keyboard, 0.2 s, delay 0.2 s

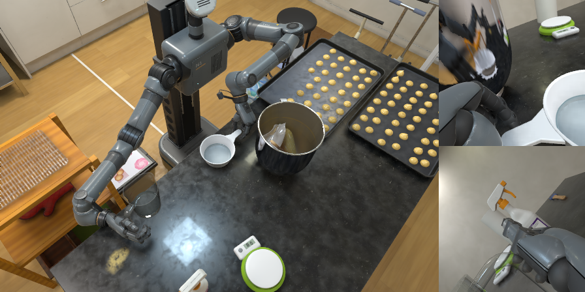R -227 1022 377, 92 -1 39, 39 0 -92, 0, tips 67 95 79, 27 81 104, 6 85 111, -16 79 106. L 105 1052 760, -24 94 -24, -72 0 70, 12, tips 16 -25 123, 25 -65 124, 6 -44 68, -13 -41 61. Camera 1111, 2 83 55, 100 -2 0

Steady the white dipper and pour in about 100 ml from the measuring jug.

L> z8 thumb -1 0 1 index -1 1 1 middle 0 0 2 ring 0 -1 1
